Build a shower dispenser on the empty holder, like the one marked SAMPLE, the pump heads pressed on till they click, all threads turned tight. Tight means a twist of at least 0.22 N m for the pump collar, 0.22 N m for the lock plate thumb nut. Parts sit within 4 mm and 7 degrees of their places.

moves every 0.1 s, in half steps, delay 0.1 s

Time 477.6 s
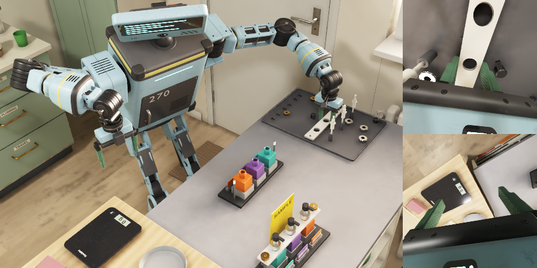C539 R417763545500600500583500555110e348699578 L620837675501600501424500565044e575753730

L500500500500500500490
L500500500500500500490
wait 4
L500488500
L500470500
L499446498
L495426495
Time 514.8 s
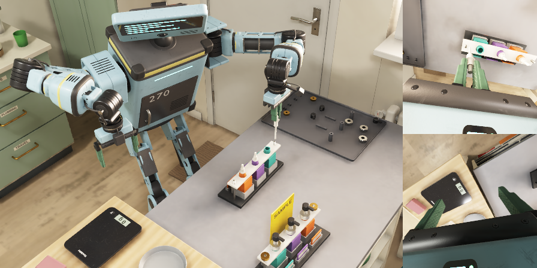C539 R417763545500600500583500555110e348699578 L551779607500600500436500423013e577740676

L477514484
L489514493
L497512497
L498508499
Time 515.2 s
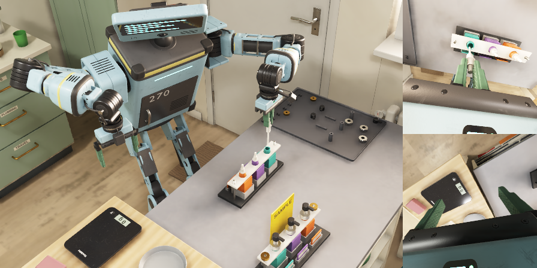C539 R417763545500600500583500555110e348699578 L546782604500600500436500423013e576741673

L500504500500498500500
L500502500
hold
hold
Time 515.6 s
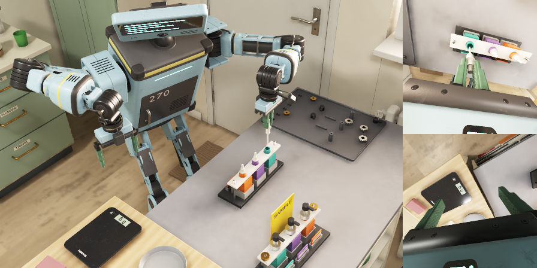C539 R417763545500600500583500555110e348699578 L546783604500600500437500422013e576742673

L500512500499500502500
L499526502
L501544502
L500556500
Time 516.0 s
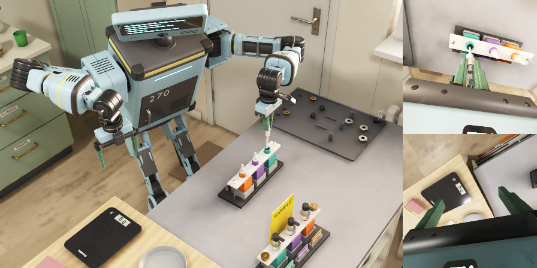C539 R417763545500600500583500555110e348699578 L546788604499600500437499422013e577744674

L500560500
L500558500
L500546500e501514504
L500530500
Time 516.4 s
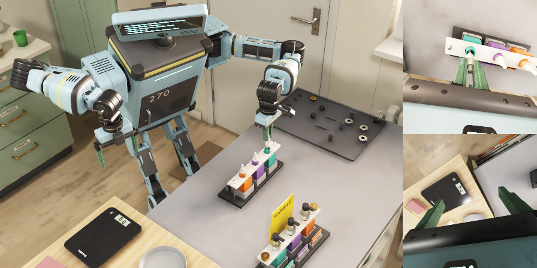C539 R417763545500600500583500555110e348699578 L546801604499600500437499422013e577749675

L501522498
L500524500
L500528500
L500532500
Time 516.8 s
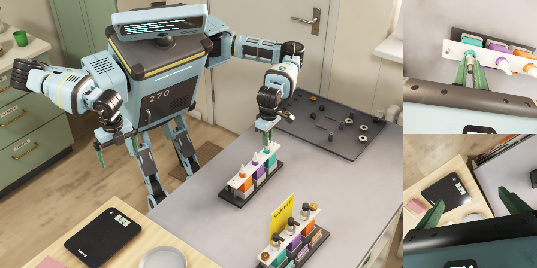C539 R417763545500600500583500555110e348699578 L546805604499600500437499422013e577751675

L500528500
L500518500
L498510499
hold
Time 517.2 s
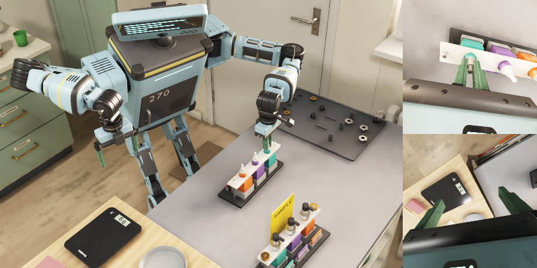C539 R417763545500600500583500555110e348699578 L546809604500600499437499422013e577753675

L500508500499502502500
hold
hold
L500504500500500500515
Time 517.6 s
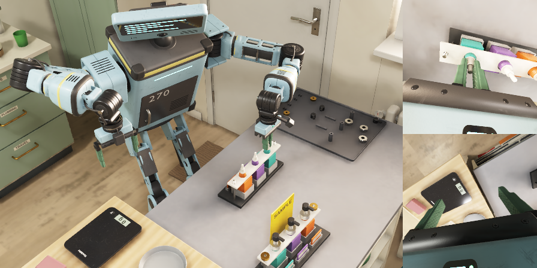C539 R417763545500600500583500555110e348699578 L546809604499600499436499423013e577753675

L500500500
hold
hold
hold
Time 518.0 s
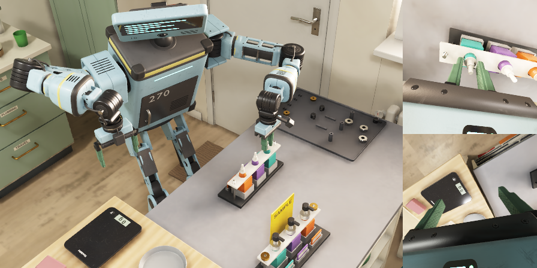C539 R417763545500600500583500555110e348699578 L546809604500600499436499423028e577753675

hold
hold
L500488500
L499472502
L500452506500498500500
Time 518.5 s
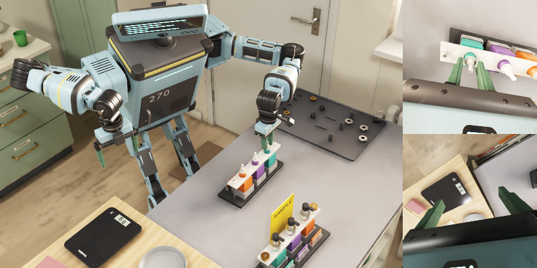C539 R417763545500600500583500555110e348699578 L546807604499600499436499423028e577752675

L503440513502494501500
L505446535502486501500
L508466556500476500512
L510492579500468500500
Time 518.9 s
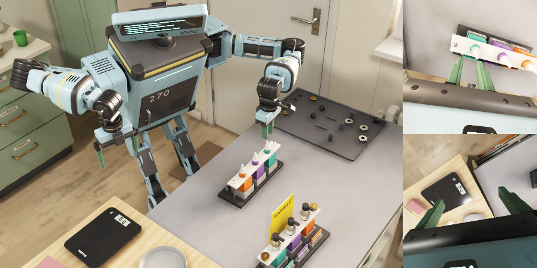C539 R417763545500600500583500555110e348699578 L547796611500600499445499416038e579748682

L512514594502462501500e515498591
L515530599502460501500
L515536597502460501500
L520538594502460501500
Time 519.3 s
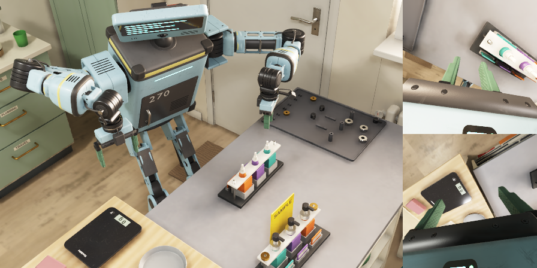C539 R417763545500600500583500555110e348699578 L550801632500600499472499404040e581749703

L525542594502462501500
L529542593502462501500
L532540591502460499500
L535540588501460498500
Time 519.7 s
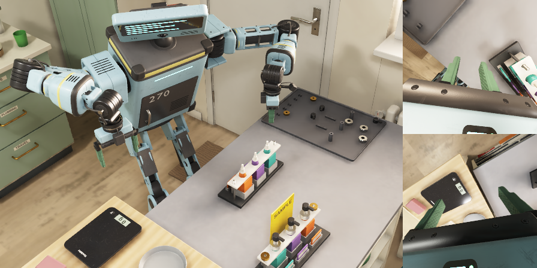C539 R417763545500600500583500555110e348699578 L556810652500600500502500400040e577749726

L536540588500462500500
L541540587500462500500
L543540586500460500500
L545540587501460498500
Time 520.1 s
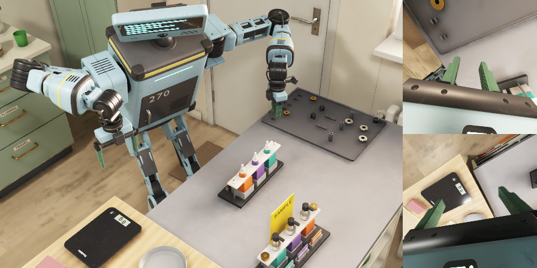C539 R417763545500600500583500555110e348699578 L565819671500600500531500405040e568745746

L546540585502462499500
L542536575500466500500e460486547
L537530564500470500500e467492539
L529522547500478500500
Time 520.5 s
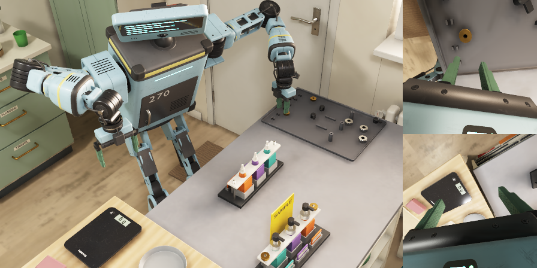C539 R417763545500600500583500555110e348699578 L573826686500600500553500415040e561742755

L520516532500484500500
L513510522500490500500
L509506515501494498500
L504504507
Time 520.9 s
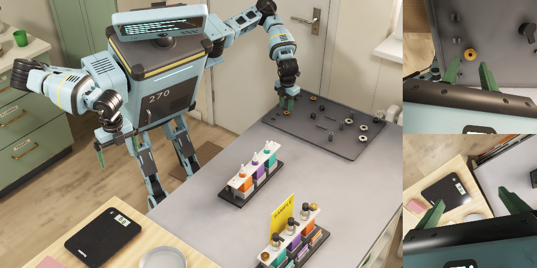C539 R417763545500600500583500555110e348699578 L578830693500600500562500422040e557741759

L503502505502498501500
hold
hold
hold
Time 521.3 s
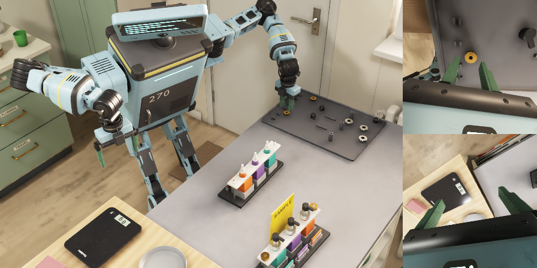C539 R417763545500600500583500555110e348699578 L578830694500600501563501422040e557741759

L500508500
L502518499
L502530499
L504538501
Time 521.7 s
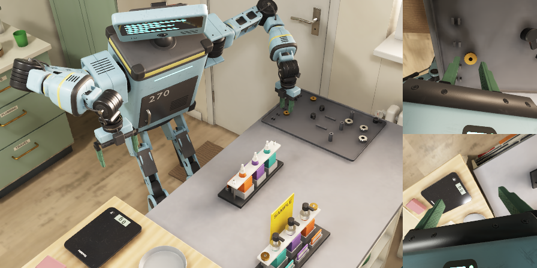C539 R417763545500600500583500555110e348699578 L578832694500600501563501422040e558741758

L502534501
L500524500
hold
hold
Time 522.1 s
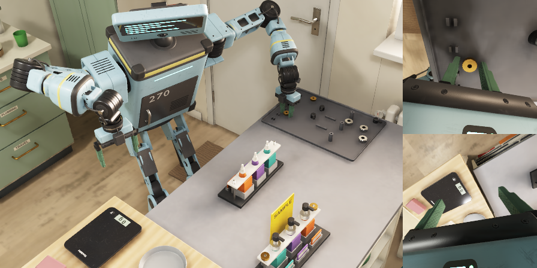C539 R417763545500600500583500555110e348699578 L579839694500600501563501422040e560742756

L500500500
L500500500498500499460
hold
hold
L500502500
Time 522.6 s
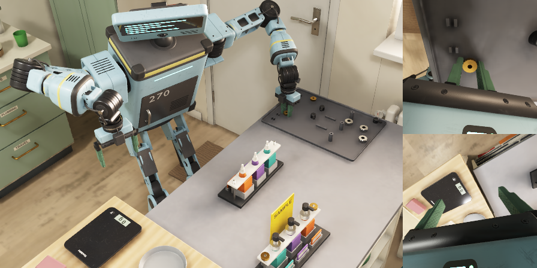C539 R417763545500600500583500555110e348699578 L579839694500600500563500422027e560742756

hold
hold
L500490500
L499476496
L495464480
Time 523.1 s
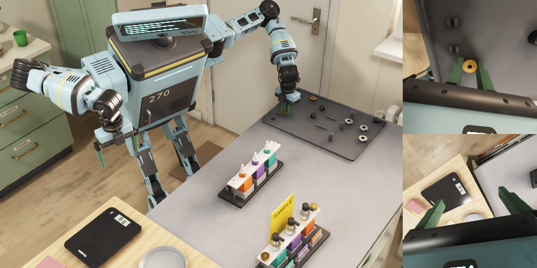C539 R417763545500600500583500555110e348699578 L579837694500600500563500422027e559741757

L488456460
L482454437
L478456420500498500500
L472460410
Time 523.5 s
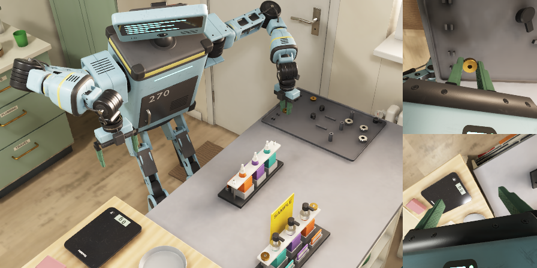C539 R417763545500600500583500555110e348699578 L576828683501600500563500422027e561742754

L471462405
L472462404499498502500
L471464405
L471464405
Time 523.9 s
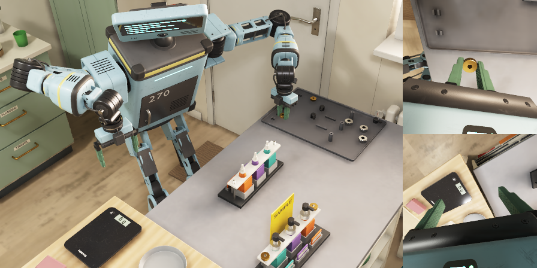C539 R417763545500600500583500555110e348699578 L569819660500600500564500423027e573749736

L471464405e535508406
L472464404500498500500
L472464404
L469466405
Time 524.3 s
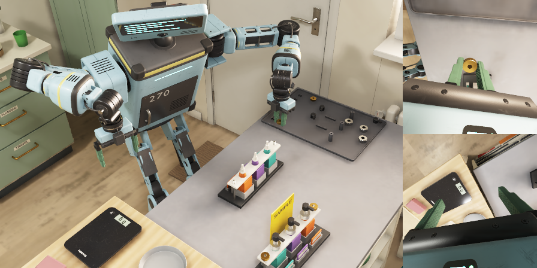C539 R417763545500600500583500555110e348699578 L562811639500600500565500424027e580750714

L471466405498500499500
L474472412498498499500
L476482421e498492415
L481494439
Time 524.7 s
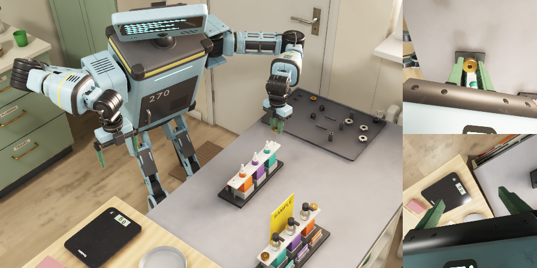C539 R417763545500600500583500555110e348699578 L557805622500600500565500424027e581751698

L489502458
L494508478
L496512491
L499510498
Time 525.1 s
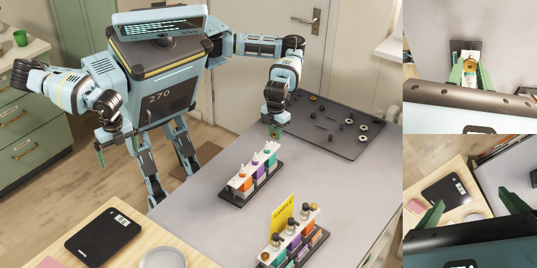C539 R417763545500600500583500555110e348699578 L554806614500600500565499424027e580750687

L501506498
L500504500
L500502500
hold
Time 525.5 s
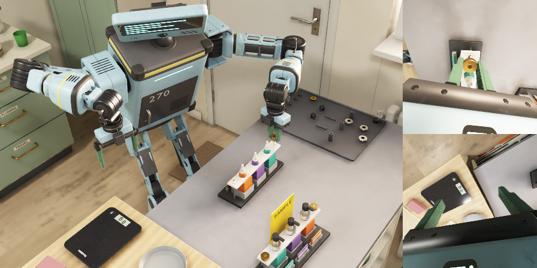C539 R417763545500600500583500555110e348699578 L554807614500600499565499424027e580751687

hold
L501506498
L502512499
L502516499
L502514501
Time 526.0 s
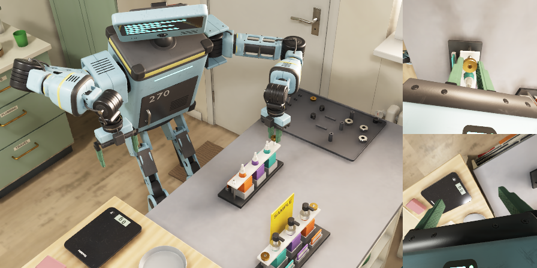C539 R417763545500600500583500555110e348699578 L555809614500600499565499424027e580752687

L500514500
L500514500
L500516500
L500512500
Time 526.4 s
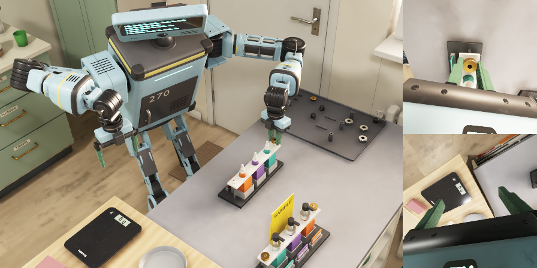C539 R417763545500600500583500555110e348699578 L555812614500600499565499424027e580753687

L500506500
hold
hold
L502504501500526500500
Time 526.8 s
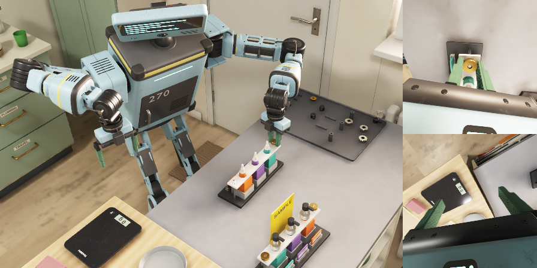C539 R417763545500600500583500555110e348699578 L555813613500600499565499424027e580754686

L502504501500554500500
L502504501500582500500
L502504501500604500500e501492502
L502504501501612498500
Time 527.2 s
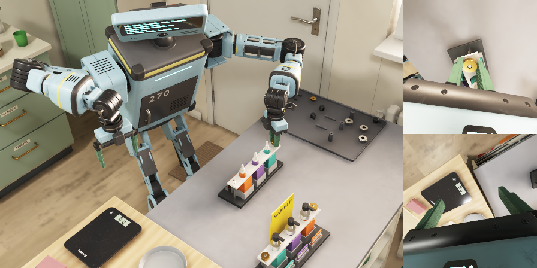C539 R417763545500600500583500555110e348699578 L555813613500600500514500401027e580753686

L502504501499614498500
L502504501498614499500
L502504501500614500500
L502504501500614500500e501492502
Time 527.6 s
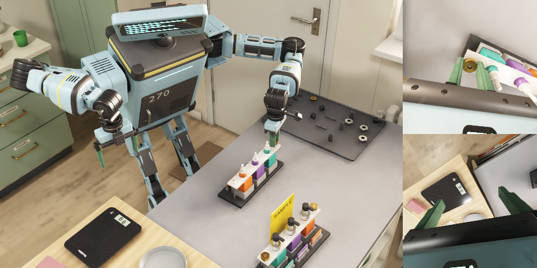C539 R417763545500600500583500555110e348699578 L555813613500600500435500424027e580753686

L502504501500614500500
L502504501498614499500
L502504501498614499500
L502504501501614498500e501494498
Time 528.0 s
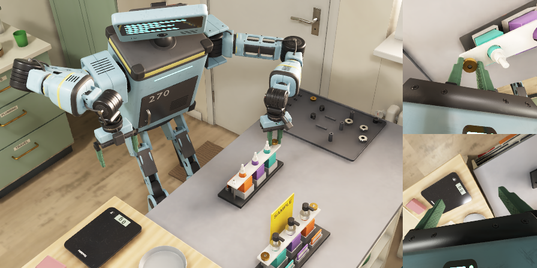C539 R417763545500600500583500555110e348699578 L555813613500600499400500499027e580752686

L500504500501616498500
L500504500500616500500
L500504500500614500500
L500504500498614499500e500494500
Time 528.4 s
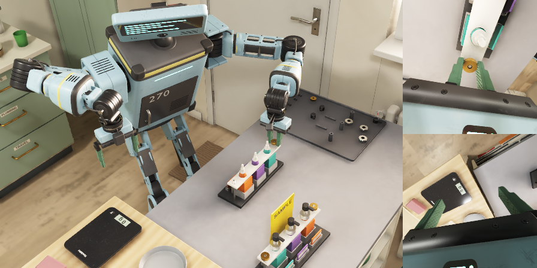C539 R417763545500600500583500555110e348699578 L555813613500600500426500568027e580751686

L500504500498614499500
L500504500500614500500
L500502500500614500500
L500502500498614499500e500494500
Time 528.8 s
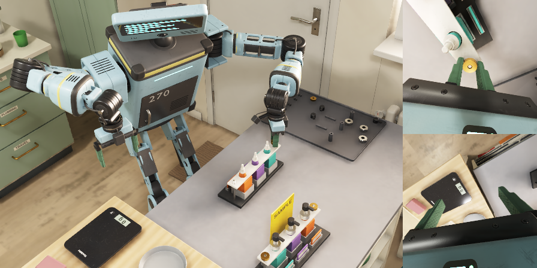C539 R417763545500600500583500555110e348699578 L555813613500600500513500599027e580750686

L502502501498614499500
L500502500498614499500
L500502500498614499500
L502502501500614500500e501496502
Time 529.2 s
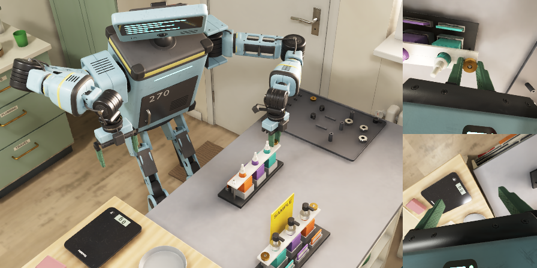C539 R417763545500600500583500555110e348699578 L555813614500600500584500555027e580749686

L502502501500610500500
L502502501499592498500
L502502501499568498500
L502502501500538500500
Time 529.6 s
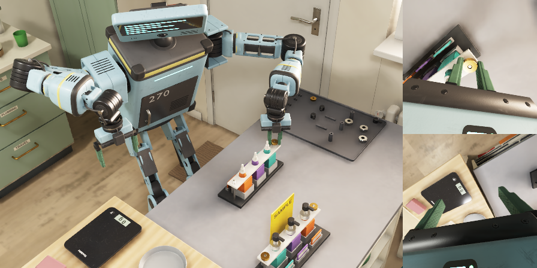C539 R417763545500600500583500555110e348699578 L555813614500600500600500494027e580749686

hold
hold
hold
L502502501500474500510
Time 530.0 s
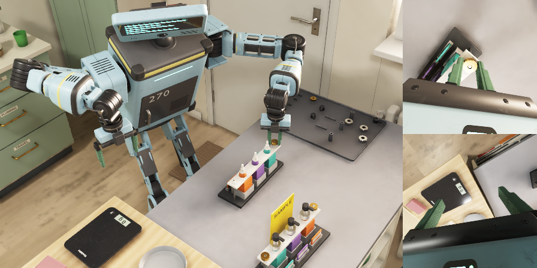C539 R417763545500600500583500555110e348699578 L555813614500600500599500483027e580749686

L502502501500444500500e500496500
L500502500500416500500
L498500499500396500500
L498500499502388501500
